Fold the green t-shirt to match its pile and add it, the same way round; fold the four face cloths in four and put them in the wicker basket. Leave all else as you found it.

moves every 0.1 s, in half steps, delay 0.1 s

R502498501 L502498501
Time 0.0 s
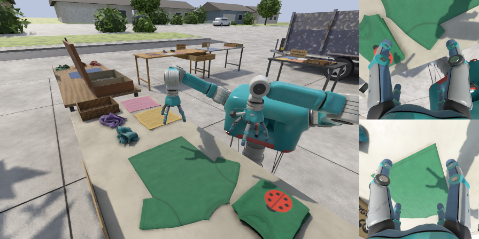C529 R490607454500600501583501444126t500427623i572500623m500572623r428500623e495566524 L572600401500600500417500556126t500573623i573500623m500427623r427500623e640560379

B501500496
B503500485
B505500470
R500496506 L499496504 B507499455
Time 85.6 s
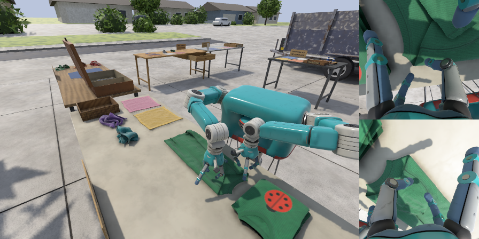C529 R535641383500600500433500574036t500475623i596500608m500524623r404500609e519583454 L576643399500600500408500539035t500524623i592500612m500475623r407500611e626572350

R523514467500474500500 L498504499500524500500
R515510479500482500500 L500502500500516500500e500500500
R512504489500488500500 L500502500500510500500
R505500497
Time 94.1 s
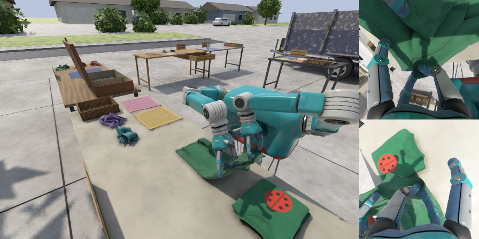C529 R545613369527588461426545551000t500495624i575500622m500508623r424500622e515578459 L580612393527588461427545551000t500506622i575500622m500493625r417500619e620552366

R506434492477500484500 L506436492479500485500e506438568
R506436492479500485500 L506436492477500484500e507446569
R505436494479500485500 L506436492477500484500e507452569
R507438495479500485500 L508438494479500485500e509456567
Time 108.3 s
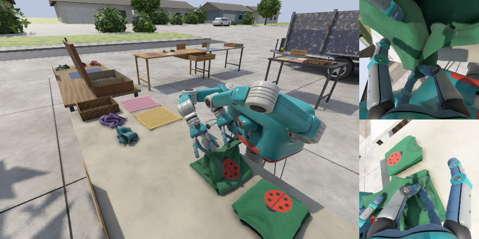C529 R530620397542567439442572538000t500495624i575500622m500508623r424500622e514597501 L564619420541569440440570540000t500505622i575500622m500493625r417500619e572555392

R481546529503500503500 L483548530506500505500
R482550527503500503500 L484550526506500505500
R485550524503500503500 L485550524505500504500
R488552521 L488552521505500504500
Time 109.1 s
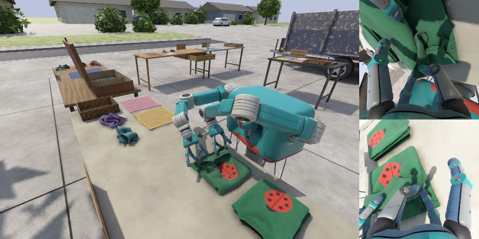C529 R522642408541570441440569540000t500495624i575500622m500508623r424500622e512609510 L557642431538574445438565544000t500505622i575500622m500493625r417500619e564570401

R499518504502500501500 L499518504e490530499
R500508503 L502508501e494520495
Le497510497
hold
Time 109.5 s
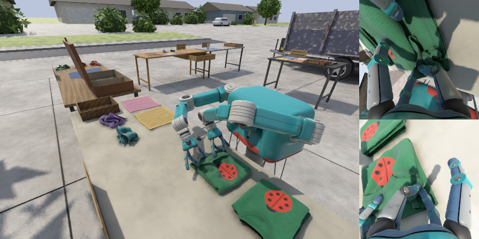C529 R522648409541571442440568541000t500495624i575500622m500508623r424500622e512611511 L556647432538574445438565544000t500505622i575500622m500493625r417500619e562575402

hold
hold
L502498501
hold
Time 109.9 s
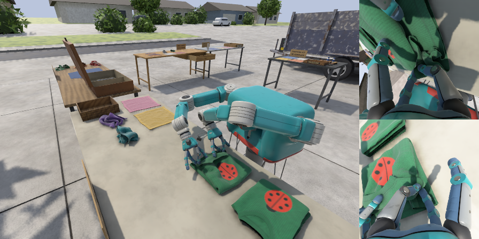C529 R522648409540571442440568541000t500495624i575500622m500508623r424500622e512612511 L556647432538574445438564544000t500505622i575500622m500493625r417500619e562575401

hold
hold
hold
hold
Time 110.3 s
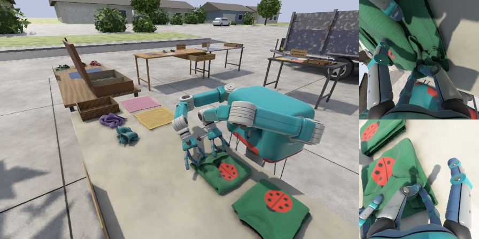C529 R522648409540571442440568541000t500495624i575500622m500508623r424500622e512612511 L556647432538575445437564544000t500505622i575500622m500493625r417500619e562576401

hold
hold
hold
hold
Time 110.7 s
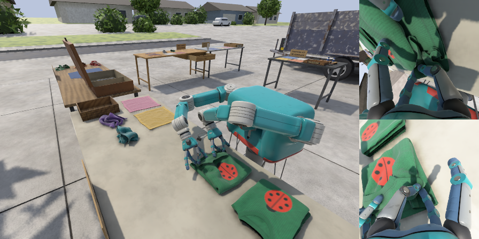C529 R522648409540571442440568541000t500495624i575500622m500508623r424500622e512612511 L556647432538575445438564544000t500505622i575500622m500493625r417500619e562576401

hold
hold
hold
hold
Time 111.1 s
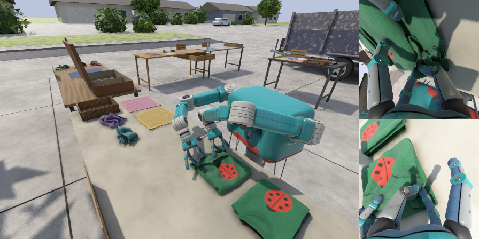C529 R522648409540571442440568541000t500495624i575500622m500508623r424500622e512612511 L556647432538575445438564544000t500505622i575500622m500493625r417500619e562576401

hold
hold
hold
hold
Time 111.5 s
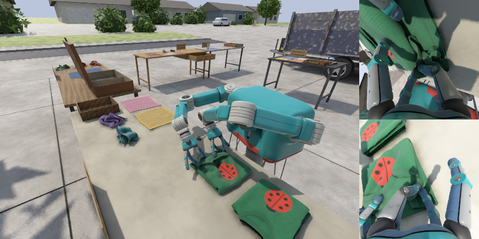C529 R522648409540571442440568541000t500495624i575500622m500508623r424500622e512612511 L556647432538575445438564544000t500505622i575500622m500493625r417500619e562576401

hold
hold
hold
hold
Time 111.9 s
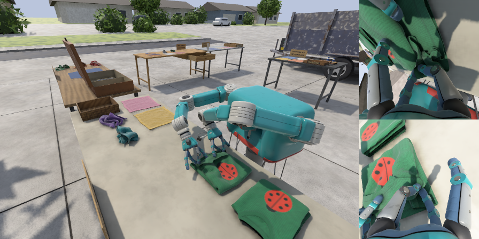C529 R522648409540571442440568541000t500495624i575500622m500508623r424500622e512612511 L556647432538575445438564544000t500505622i575500622m500493625r417500619e562576401

hold
hold
hold
hold
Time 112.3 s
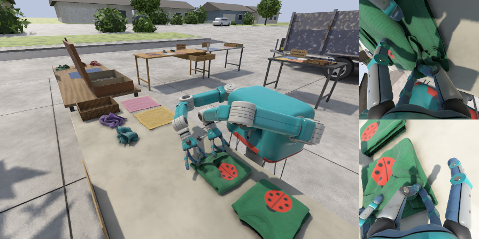C529 R522648409540571442440568541000t500495624i575500622m500508623r424500622e512612511 L556647432538575445438564544000t500505622i575500622m500493625r417500619e562576401

hold
hold
hold
hold
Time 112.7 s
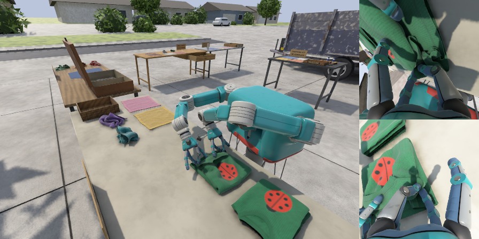C529 R522648409540571442440568541000t500495624i575500622m500508623r424500622e512612511 L556647432538575445438564544000t500505622i575500622m500493625r417500619e562576401

hold
hold
hold
hold
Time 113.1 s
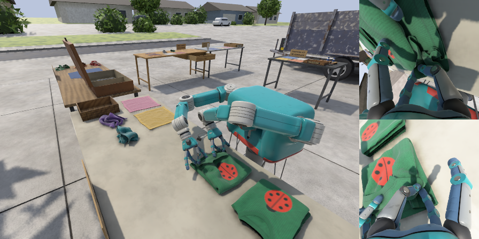C529 R522648409540571442440568541000t500495624i575500622m500508623r424500622e512612511 L556647432538575445438564544000t500505622i575500622m500493625r417500619e562576401

hold
hold
hold
Rt500520487 Lt500485490m500529479
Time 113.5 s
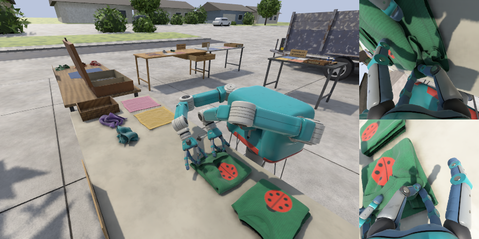C529 R522648409540571442440568541000t500495624i575500622m500508623r424500622e512612511 L556647432538575445438564544000t500505622i575500622m500493625r417500619e562576401

Rt500511491i506500498m500483488r495500497 Lt500492494i506500497m500519486r496500497
Rt500495497i511500494m500501496r488500494 Lt500506499i513500493m500500495r491500493
Rt500484499i515500491m500513500r484500491 Lt500516501i515500491m500487498r492500494
Rt500482500i514500490m500516501r485500490 Lt500518502i513500491m500484499r487500490
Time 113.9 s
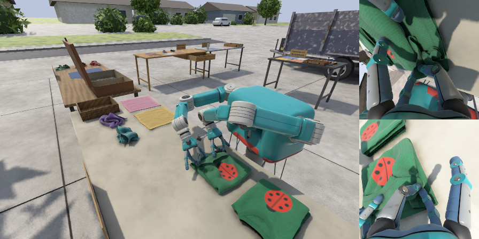C529 R522648409540571442440568541000t500494623i580500620m500507622r420500620e512612511 L556647432538575445438564544000t500506621i580500620m500492624r416500618e562576401

Rr490500492 Li510500493m500484501
Rt500494500i507500495r496500497 Lt500505500i507500494m500492500
Rt500499500m500503500r497500497 Lm500497500r497500497
Ri502500498 Lr498500498
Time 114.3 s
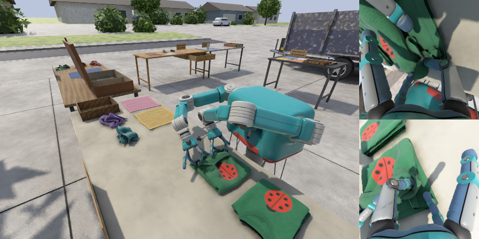C529 R522648409540571442440568541032t500477623i594500610m500522623r405500610e512612511 L556647432538575445438564544032t500523623i594500610m500478623r405500610e562576401

hold
Lr497500497
Ri503500497 Lt500499500m500501500r498500498
Ri503500497 Lt500495498i499500501m500508497r499500499
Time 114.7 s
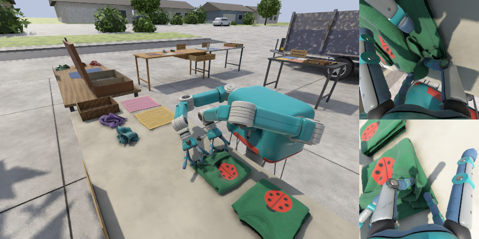C529 R522648409540571442440568541033t500477623i593500611m500523623r404500608e512612511 L556647432538575445438564544032t500523623i596500608m500477623r406500610e562576401

Lt500490496i497500503m500515494r502500502
Ri503500497 Lt500490496i495500504m500515494r504500504
Lt500495498i495500504m500507497r506500504
Lt500500501i495500504m500500501r506500504
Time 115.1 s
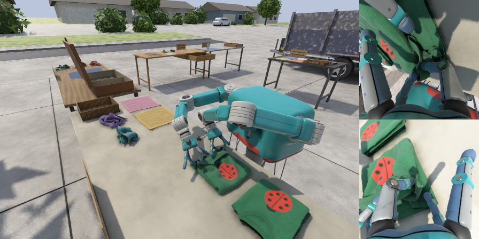C529 R522648409540571442440568541033t500477623i593500611m500523623r404500608e512612511 L556647432538575445438564544009t500513619i593500611m500491618r409500613e562576401

Lt500502502i495500504m500496503r505500503
Lt500503502i494500504m500495503r505500503
Lt500502502i494500504m500496503r503500502
Li498500501m500497502r499500499
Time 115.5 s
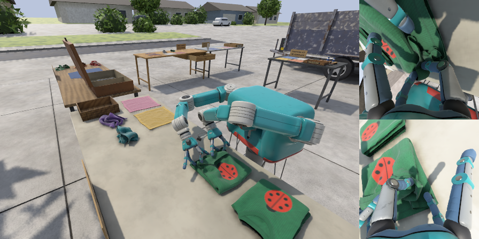C529 R522648409540571442440568541033t500477623i593500611m500523623r404500608e512612511 L556647432538575445438564544015t500515621i587500616m500487620r416500617e562576401

Lt500501501i502500499r496500497
Li504500497r495500496
Li505500497m500499501r495500497
Li504500497r495500497
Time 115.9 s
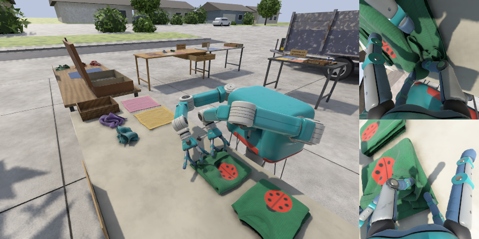C529 R522648409540571442440568541033t500477623i593500611m500523623r404500608e512612511 L556647432538575445438564544018t500517622i588500615m500485622r413500615e562576401

Li503500497
Li502500498r498500498
Li503500498
Lr498500499
hold
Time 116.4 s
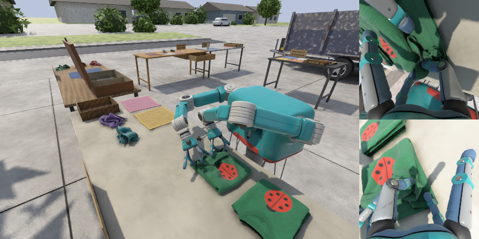C529 R522648409540571442440568541033t500477623i593500611m500523623r404500608e512612511 L556647432538575445438564544019t500517622i593500611m500485623r408500612e562576401

hold
Li501500499
hold
Lr499500499
Lm500499500
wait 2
Li499500500
